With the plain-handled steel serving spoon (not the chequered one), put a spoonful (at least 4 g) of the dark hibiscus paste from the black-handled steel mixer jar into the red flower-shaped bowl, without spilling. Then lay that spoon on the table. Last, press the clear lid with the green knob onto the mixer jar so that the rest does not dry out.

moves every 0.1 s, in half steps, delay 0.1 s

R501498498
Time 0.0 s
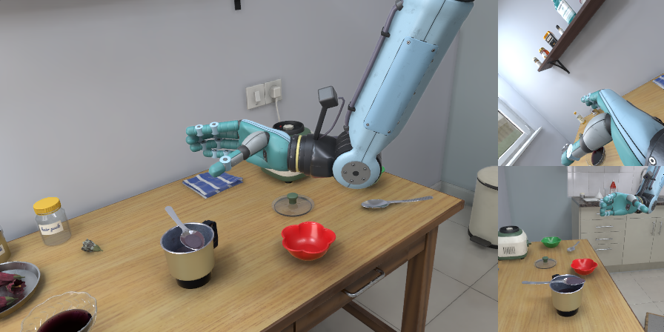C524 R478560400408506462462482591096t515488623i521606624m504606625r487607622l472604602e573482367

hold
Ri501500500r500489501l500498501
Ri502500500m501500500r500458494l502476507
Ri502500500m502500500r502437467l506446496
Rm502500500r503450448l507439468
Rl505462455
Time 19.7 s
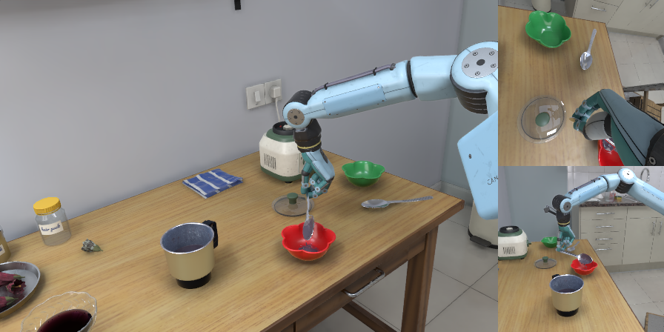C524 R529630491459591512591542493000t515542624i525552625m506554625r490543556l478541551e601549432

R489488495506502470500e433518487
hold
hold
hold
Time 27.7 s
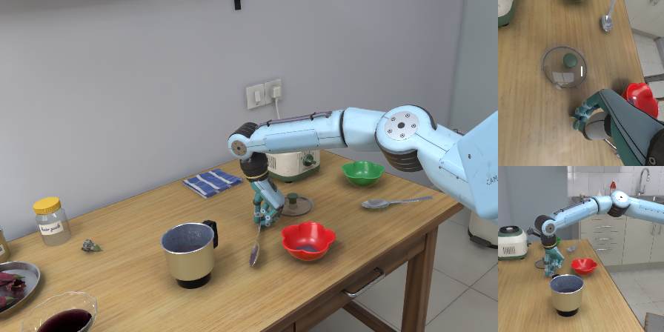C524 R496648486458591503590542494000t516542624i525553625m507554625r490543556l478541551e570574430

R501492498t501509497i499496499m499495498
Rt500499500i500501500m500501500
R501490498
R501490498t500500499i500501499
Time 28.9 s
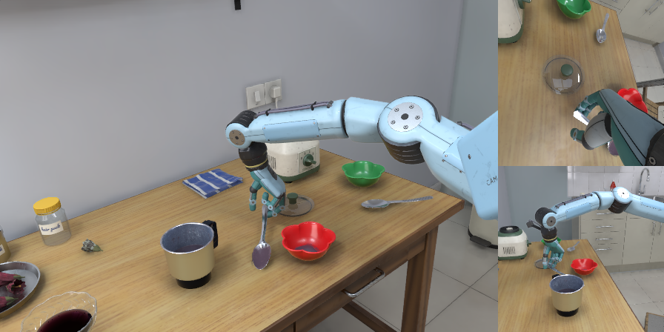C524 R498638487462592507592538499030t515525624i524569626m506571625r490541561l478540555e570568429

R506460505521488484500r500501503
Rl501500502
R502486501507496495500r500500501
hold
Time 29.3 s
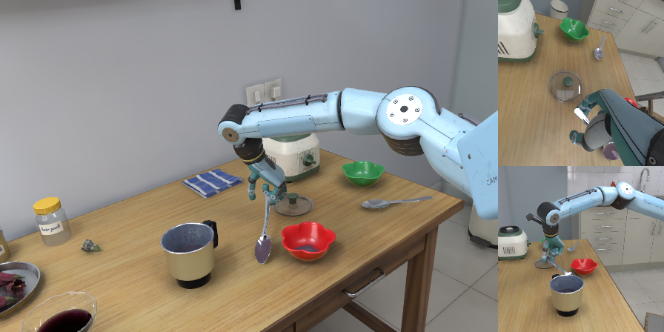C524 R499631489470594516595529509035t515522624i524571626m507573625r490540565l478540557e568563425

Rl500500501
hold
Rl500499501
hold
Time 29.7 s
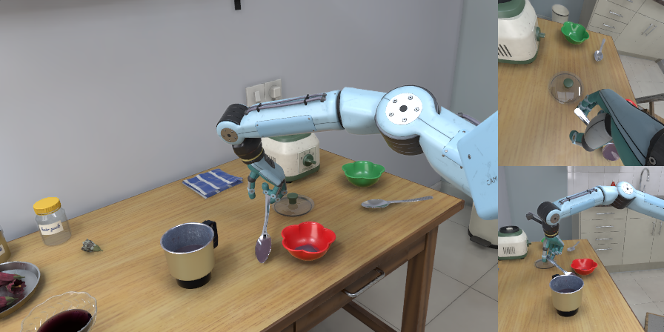C524 R499631489471594516596527510035t515522624i524571626m507573625r490540566l478540559e568563425

hold
R509496504504500497500t500498500i500502500m500502500
R518496513507498495500t500495500i500505500m500505500
R537494529512494490500t500492500i500509500m500508500
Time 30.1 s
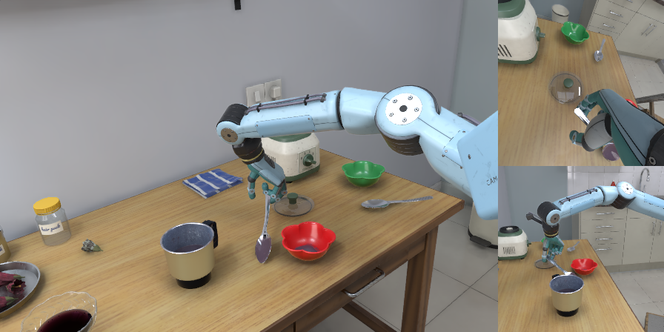C524 R499631489471594517596527510035t515522624i524571626m507573625r490540566l478539559e568563425

R556494545519490485500t500490500i500510500m500510500
R574498558525486481500t500489500i500510500m500510500
R583504567529484476500e539474510
R583514567529482476500m499502500e537482516
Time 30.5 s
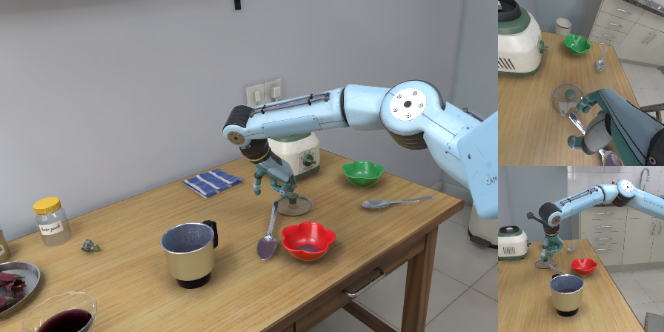C524 R506630495477594523597520516057t515511624i524583626m507584625r490540566l478539559e571560426

R577524562528484476500
R558524546522486482500m500499500
R542522532518492486500
R523514516
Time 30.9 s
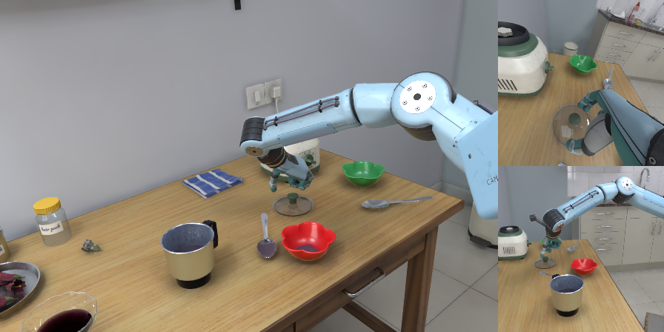C524 R519633505486593535596505526064t515507624i524586626m506587625r490540566l478539559e576558428

hold
hold
R503498499
hold
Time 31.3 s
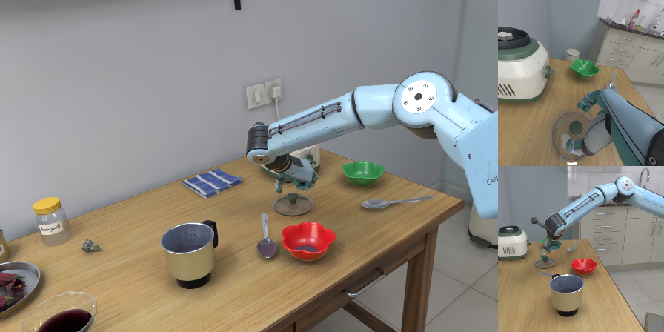C524 R522635508488591539596500528064t515507624i524586626m507586625r490540566l478539559e577558428

hold
hold
hold
hold
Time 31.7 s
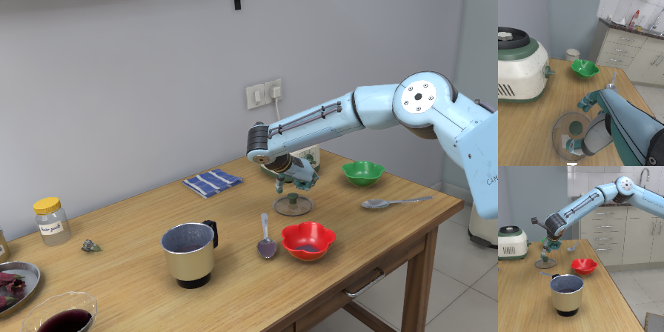C524 R522635508488591539596500528064t515507624i524586626m507586625r490540566l478539559e577558428

R499496497
hold
hold
R501506498t500504500i500497500m500497500
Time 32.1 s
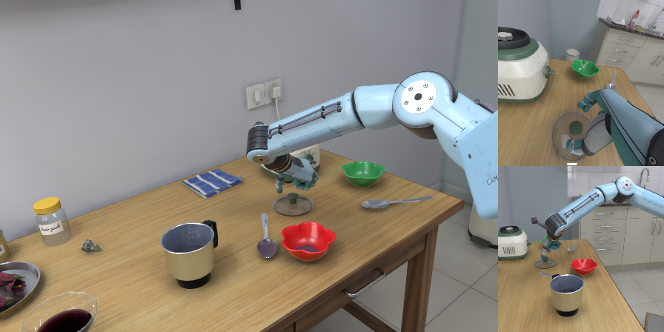C524 R522635508488591539596500528064t515507624i524586626m507586625r490540566l478539559e576558428

R501518498t500507500i500494500m500493500
R503534499t500510500i500491500m500490500
R500542500t500511500i500490500m500489500
R500542500t500511500i500489500m500489500
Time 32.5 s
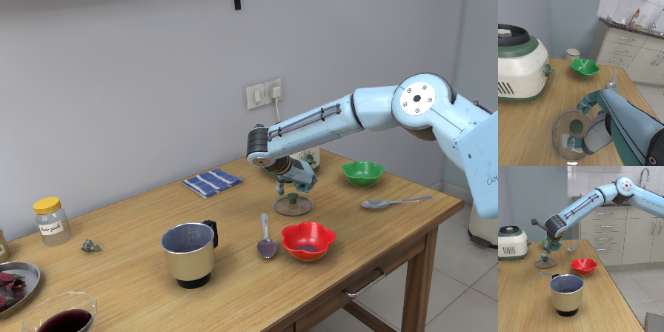C524 R522638508488591539596500528052t515513624i524580626m507580625r490540566l478539559e576559428

R500534500t500510500i500489500m500489500
R501522498t500510500i500489500m500489500
Rt501500500i500489500m500489500
Rt500495500i499499500m500495500
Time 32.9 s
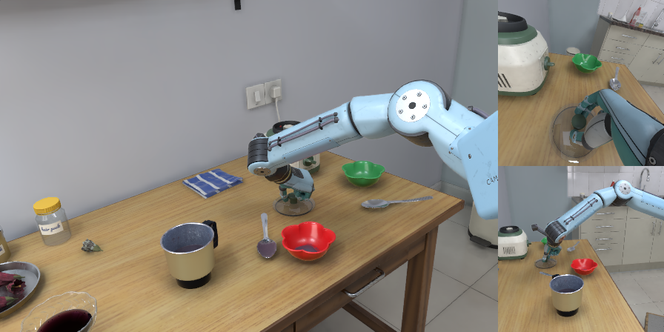C524 R521644508488591539596500528026t515525625i524567626m507566625r490540566l478539559e575562429

R501502498t500504499i499496499m500499499
Rt500514497i499495498m500499498r500500498l501500499
Rt501519496i499491497m499495497r500500497l501500497
Rt501518495i498490497m499493497r500500497
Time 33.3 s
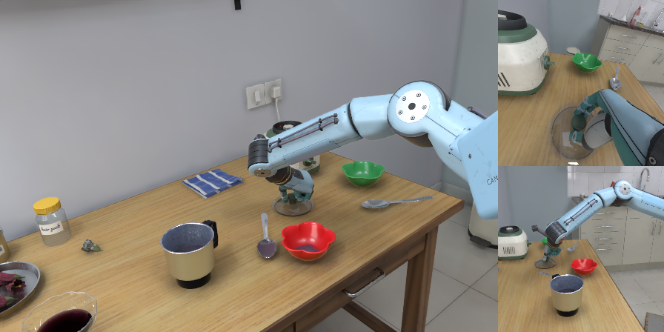C524 R521644508488591539596500528022t515525624i524564626m507561624r490540566l479539559e575562429

Rr500500497l501500497
Rt502516496r500500497
Rt503516496r500500497l501501498
Rr500500497l500500498
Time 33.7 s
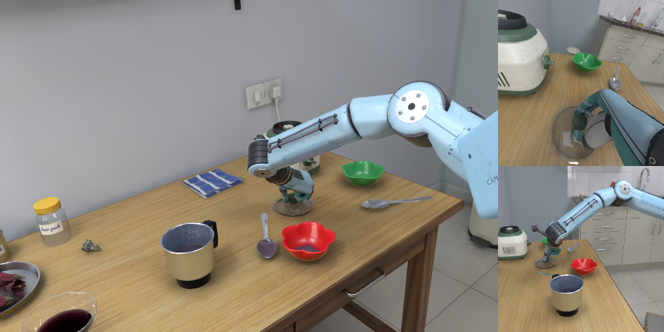C524 R521644508488591539596500528020t514527624i523563625m506561624r490540562l479539556e575562429

hold
Rr500501497l500500498
R501496498
R501488498
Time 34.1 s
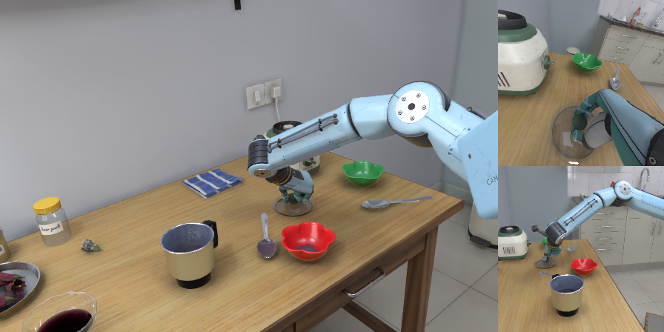C524 R522644508488591539596500528020t515527624i523563625m506560624r490540559l479539553e575562429

R501478498m500494498r499501499l500501499
R499454497e511482496
R496434494t502510498i499492498m500496499r500501499l500501499
R489420486r500501499l500501499
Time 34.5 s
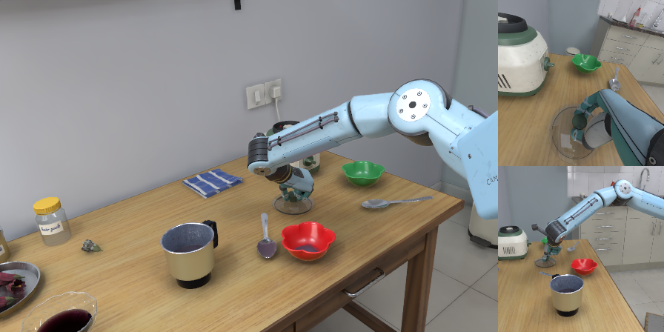C524 R521642508488591539596500528020t515527624i523563626m506560624r490541557l479540552e575561429

R482418478t501510498r500502499
R482430478
R486448480
hold
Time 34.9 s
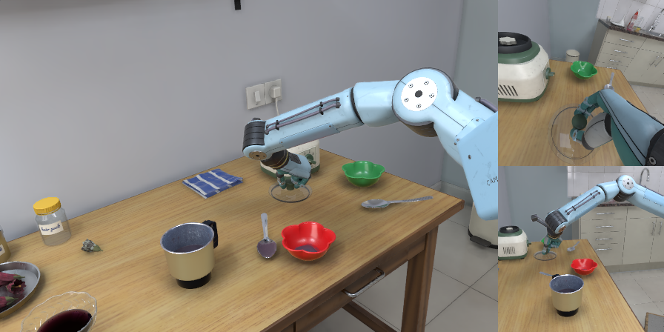C524 R519631505488591539596500528020t515527624i523563626m506560624r490543556l478541551e576555426

hold
R499492497
hold
hold
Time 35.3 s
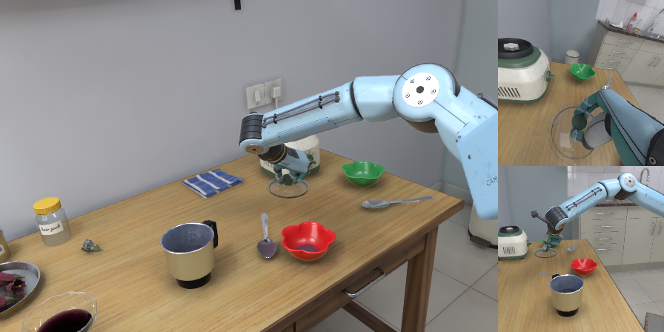C524 R518627504488591539596500528020t515527624i523563626m506560624r490543556l478541551e575553425

hold
R494494490500496500500
R485488481500494500500
R467478462500488500500
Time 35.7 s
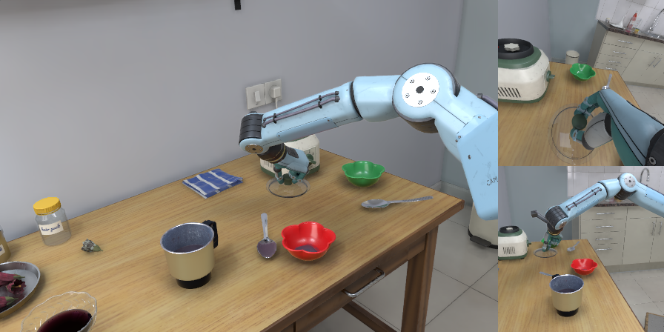C524 R518627504488591539596500528020t515527624i523563626m506560624r490543556l478541551e575553425

R452466443501482498500e493472479
R433456423501476498500
R420448408501472498500
R413442400501470498500
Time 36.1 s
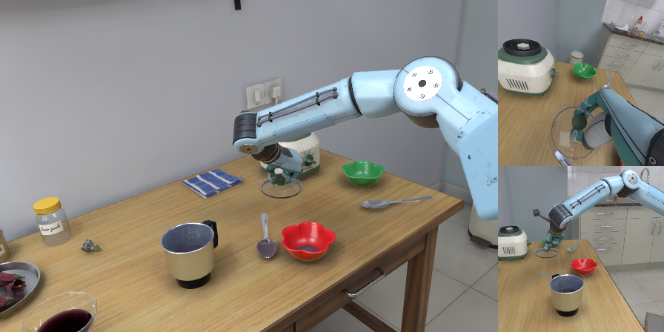C524 R512623497486591538593500536020t515527624i523563626m506560624r490543556l478541551e574550422

R409440395498468499500
R408442393498468499500e475462455
R406448392498466499500e474470458
R405456389501466498500e471476459
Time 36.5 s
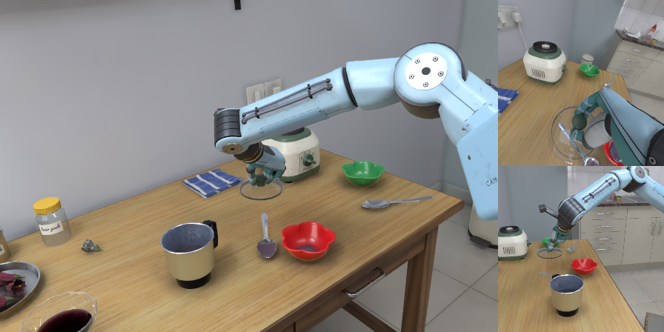C524 R498615482480592535586499551020t515527624i523563626m506560624r490543556l478541551e570543415

R402468387501464498500e465484458
R400478386501464498500e460490458
R400488386500464500500e457498461
R401498385500464500500
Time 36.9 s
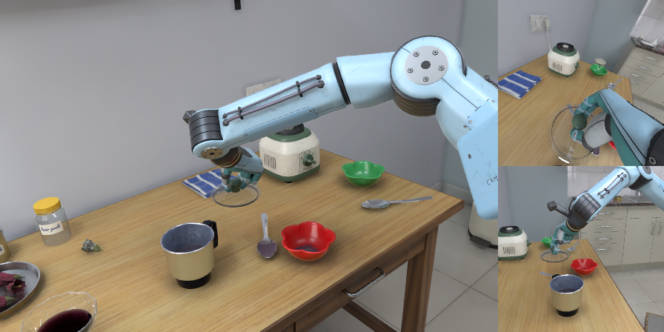C524 R482609465475592531575498566020t515527624i523563626m506560624r490543556l478541551e565540408

R402504387500466500500
R409506395501468498500
R420504408501472498500
R439504428500478500500
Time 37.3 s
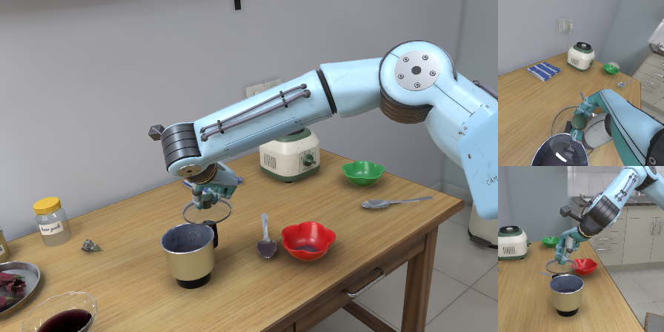C524 R466610448471592526562498578020t515527624i523563626m506560624r490543556l478541551e558541402

R458502448500484500500
R476500471
hold
hold
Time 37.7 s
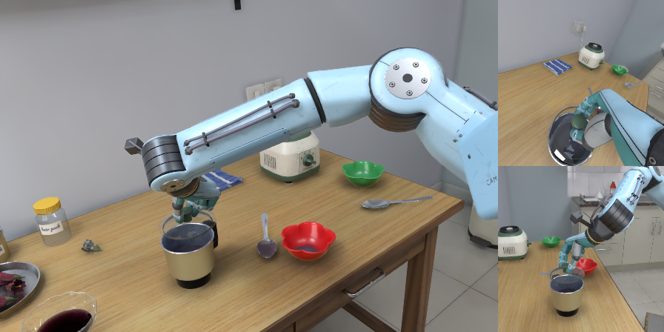C524 R458611439469592523554497584020t515527624i523563626m506560624r490543556l478541551e554542398

hold
hold
hold
hold
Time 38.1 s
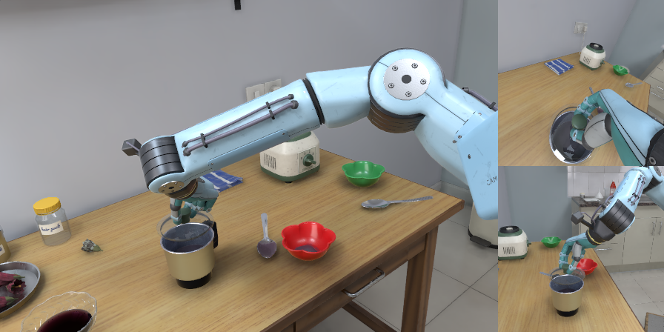C524 R457611438468592523553497585020t515527624i523563626m506560624r490543556l478541551e553542398

hold
hold
hold
R504508500t500511497i499492497m500497499l500501500e503506508
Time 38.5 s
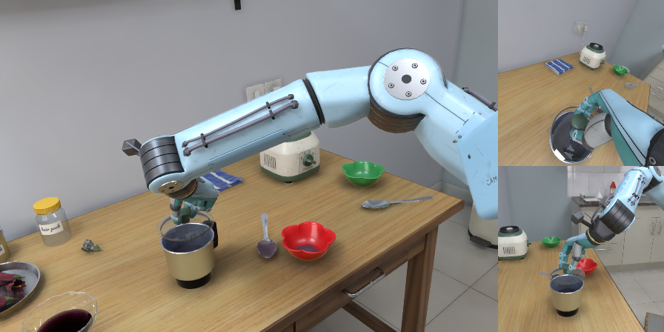C524 R457611438468592523553497585020t515527624i523563626m506560624r490543556l478541551e553542398

R504518500e499510511
R502530501e497516512
R502534501
R501532498
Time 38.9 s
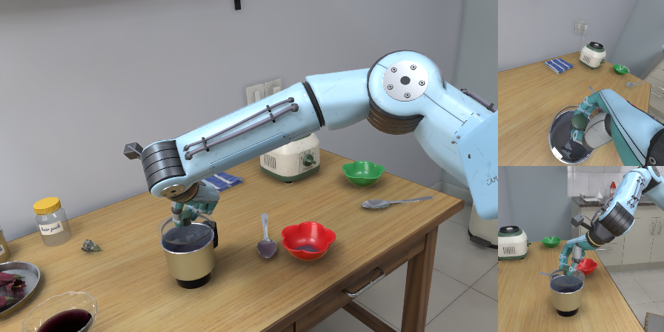C524 R458613438468592523553497585020t514527624i524563625m506561625r490543556l478542551e553543399

R503528499
R501524498
R503524499
R503526499t502512498
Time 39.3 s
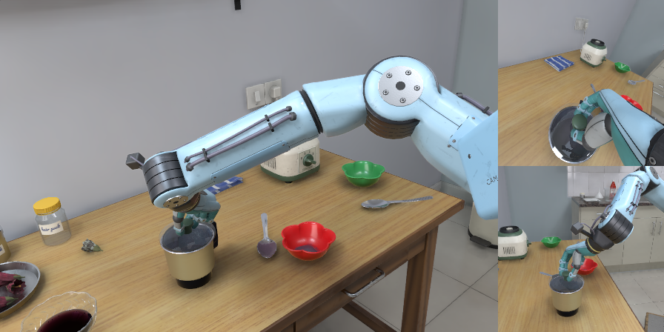C524 R458618439468592523553497585020t514526624i524563625m506560624r490543556l478542551e553545400

R504532497t502515497i499492498
R504536497t502517496
R502542496t502518495m499495499
hold
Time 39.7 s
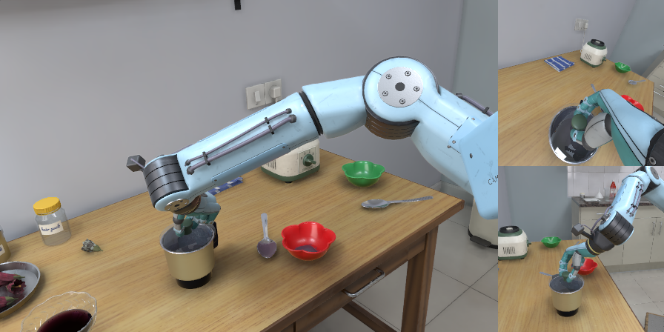C524 R458618439468592524553497585019t515526624i524561625m507560622r490543556l478542551e552545400

Rm499495500
R503532499
R503524499
R503512499
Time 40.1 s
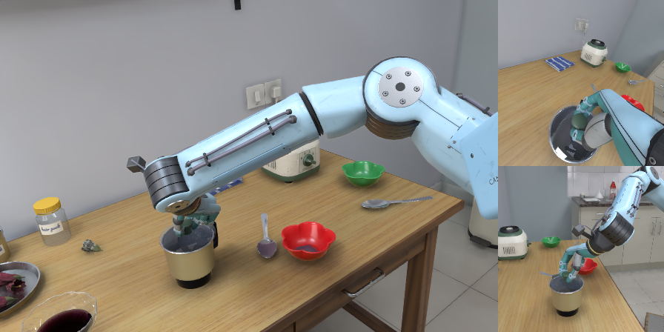C524 R457619439468591524553497585018t516527623i524561625m507560622r490543556l478542551e552545400

R503502499
R503496499
R503492499
hold
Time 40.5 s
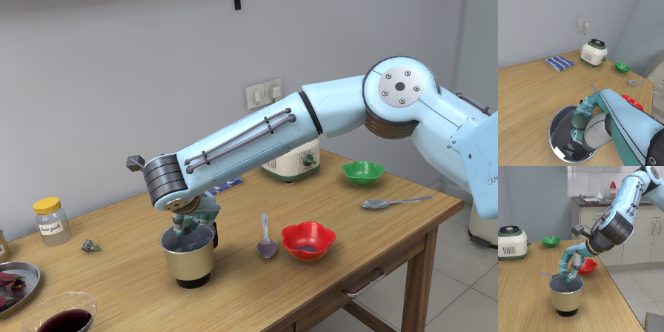C524 R458618439468592523553497585018t515527624i524562625m507560623r490543556l478542551e552545399

hold
hold
Rt501510498i499493498m500497499
hold
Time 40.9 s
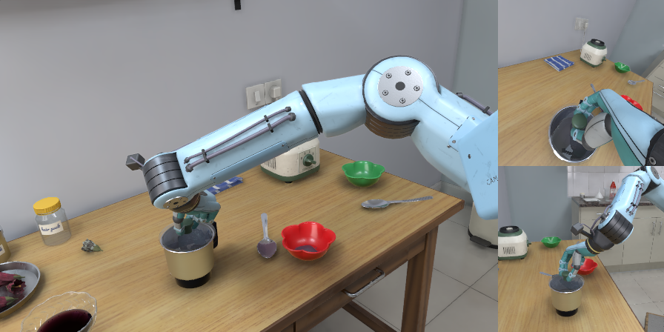C524 R458618439468592523553497585018t515528623i524563626m506560624r490543556l478542551e552545399

hold
R501484498e505500504
R501474498
R501464498
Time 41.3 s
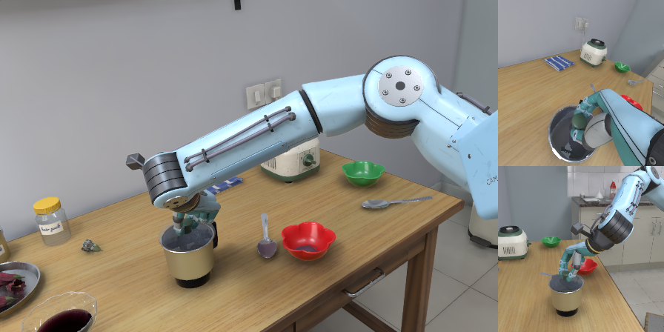C524 R458618439468592523553497585019t515527624i524563626m507560624r490543556l478542551e552544399

R501462498
hold
hold
R501500498
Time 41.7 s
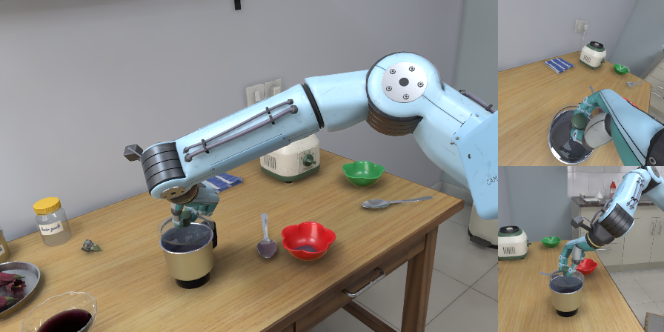C524 R458613439468592523553497585019t515528624i524563626m507560624r490543556l478542551e553543399

R503512499
R503524499
R503528499i498493498m499496498
R501526498
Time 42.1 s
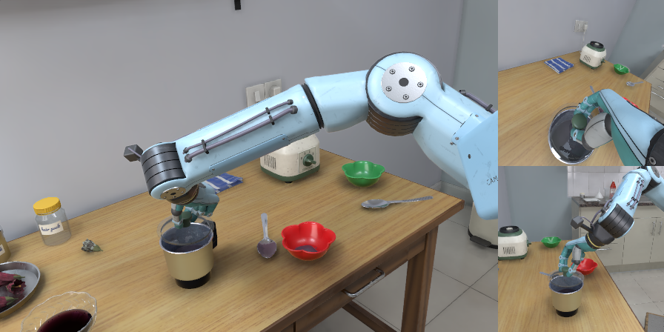C524 R458614439468592523553497585019t515528624i524563626m507560624r490543556l478542551e553544399

R501524498
R501522498
R503520499
R504522497t501513497m500495499
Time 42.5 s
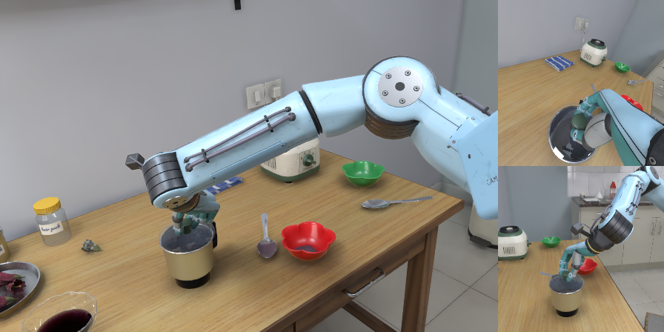C524 R457618439468592523553497585019t515527624i523562625m506560623r490543556l478542551e552545400

R504528497t501515496i499493497
R504532497t501517495i499492497m500495499
R504538497m500496500
Rt500517496
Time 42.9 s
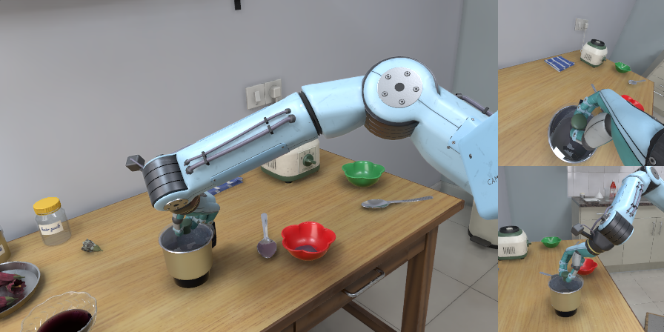C524 R457619439468592524553497585018t517527624i524562625m506559622r490543556l478542551e552545400

hold
hold
R504536495
R504538495
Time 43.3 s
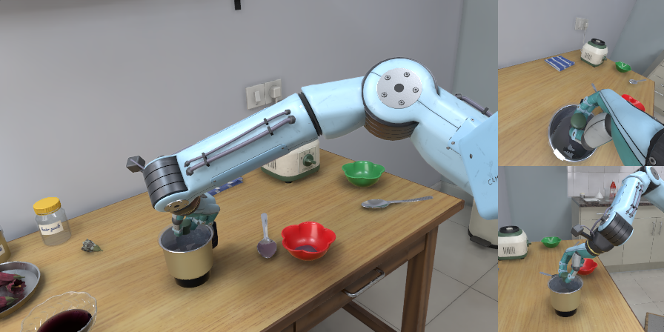C524 R457619439467592523553497585018t518527624i524562625m507559622r490543556l478542551e552545400

hold
hold
R506530496e497516510
R506520496
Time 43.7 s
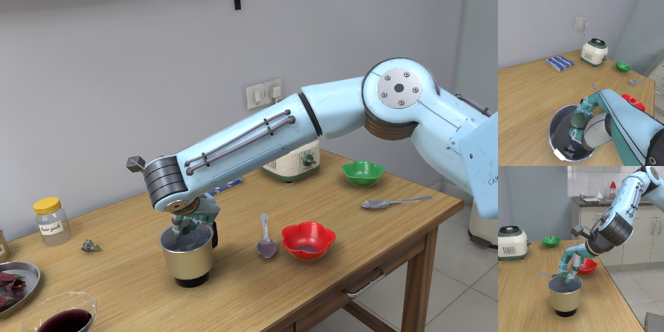C524 R457619439467592523553497585018t518527624i524562625m507559622r490543556l478542551e552545400

R506510496
R504500497
R504496497
R503494499
